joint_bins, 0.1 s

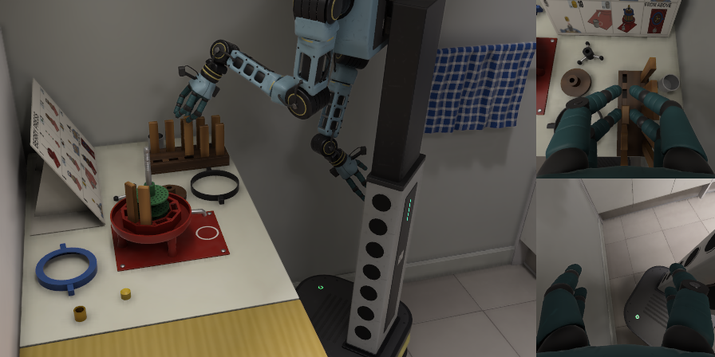R joints 16 -6 -126 22 -103 63 118, 44 -189 699, -51 -47 -72, -56 82 -13, 112, tips 19 -66 131, 19 66 131, -19 66 131, -19 -66 131. L joints 1 -9 -13 100 -38 -83 145, 490 208 1001, 41 40 -82, 71 -71 1, 9, tips 19 12 131, 19 -13 131, -19 -11 130, -19 12 130. Torso joints 920. Base. Camera -548 1636 1857, 40 -76 -52, -88 -48 3

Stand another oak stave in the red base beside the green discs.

128 128 128 128 128 128 128 255 128 128 128 128 128 128 128 128 128 128 128 128 127 132 131 142 136 122 114 20 128 128 128 128 128 128 128 128 128 128 128 128 128 128 128 128
